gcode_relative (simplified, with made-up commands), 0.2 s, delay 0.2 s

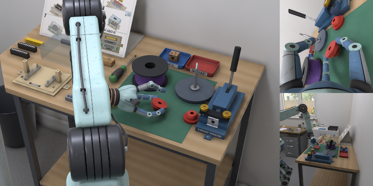R 468 -128 52, 30 -91 -28, -8 27 -96, 61, tips 0 -41 147, 33 17 150, -33 16 150. Base. Camera -693 -142 1024, 78 5 -63, 6 -100 0

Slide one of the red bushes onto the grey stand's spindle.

G91 G1 X-1.8 Y3.6 Z-3.8 A0.0 B0.0 C0.0 S45.0
